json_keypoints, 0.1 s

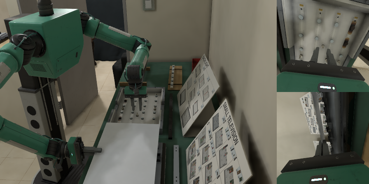R 494 -398 73, 97 25 -1, -1 1 -100, 2. L 510 3 54, 1 0 -100, -97 -25 -1, 27. Base. Camera 1009 -1196 814, -33 83 -46, 94 35 -5
{"right": {"points": [378.3, -428.0, 74.3, 494.6, -398.1, 83.8, 494.3, -398.0, 62.1]}, "left": {"points": [509.2, 3.2, 174.1, 487.3, -2.9, 54.0, 532.7, 8.7, 54.3]}, "base": [0.0, 0.0, 0.000]}

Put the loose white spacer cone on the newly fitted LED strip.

{"right": {"points": [378.3, -428.1, 73.8, 494.6, -398.3, 83.5, 494.5, -398.1, 63.5]}, "left": {"points": [508.5, 3.8, 160.8, 486.6, -2.3, 40.7, 532.0, 9.3, 40.9]}, "base": [0.0, 0.1, 0.000]}
